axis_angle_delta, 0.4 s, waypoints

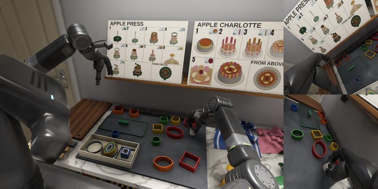R 637 -268 934, 0 0 -100, 71 71 0, 19, tips 16 31 124, 24 64 125, 6 66 125, -10 40 63, -21 40 57. L 554 151 1205, 0 0 -100, -100 0 0, 96, tips 15 12 123, 23 -106 124, 6 -106 125, -10 -40 66, -21 -39 60. Base. Camera -76 -231 1505, 83 27 -48, 30 -95 -2

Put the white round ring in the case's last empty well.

right position: -2.7 5.8 3.1; rotation: -0.99 -0.09 -0.06 0.5; gripper: 0.4; thumb: 0.1 1.4 -0.4; index: -0.1 -0.8 -0.2; middle: 0.0 -0.8 -0.3; ring: 0.0 0.0 -0.4; little: 0.0 0.0 -0.3
left rotation: -0.99 -0.11 -0.02 0.1; thumb: 0.0 0.0 0.0; index: 0.0 0.0 0.0; ring: 0.0 0.0 0.0; little: 0.0 0.0 0.0
base: 0.0 0.0 0.0
